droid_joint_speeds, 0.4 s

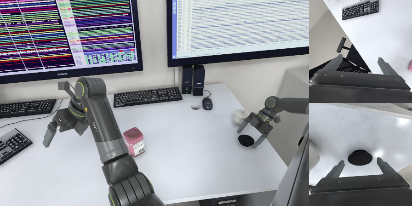R joints -23 65 82 104 -59 91, 309 -542 780, 28 43 -86, -84 54 0, 102. L joints 65 -8 66 -28 -107 7, 716 111 1086, 45 38 -81, 8 -92 -39, 110. Torso joints 731. Camera 181 278 1546, 53 -61 -59, -78 -63 -5

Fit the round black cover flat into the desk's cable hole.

[0.00, 0.00, 0.00, 0.00, 0.01, -0.01, 0.44, 0.00, 0.00, 0.00, 0.00, 0.00, 0.00, 0.00, 0.000]
